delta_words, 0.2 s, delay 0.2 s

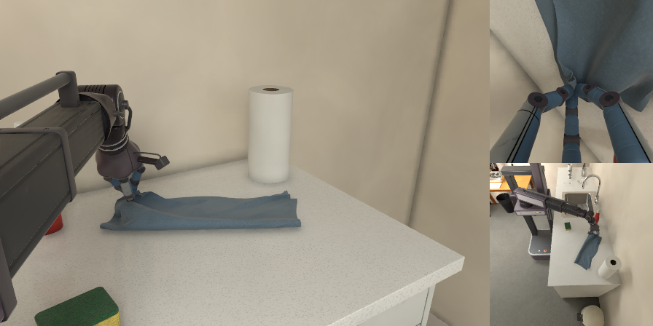R -247 368 764, -2 87 50, -65 37 -67, 0, tips 0 -5 148, 8 7 148, -5 3 148. Camera 1330, 0 37 93, 100 -1 0

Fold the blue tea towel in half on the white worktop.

R left 3 down 20 away 10 tipnear 11 open 52t500533474i462475462m538477459
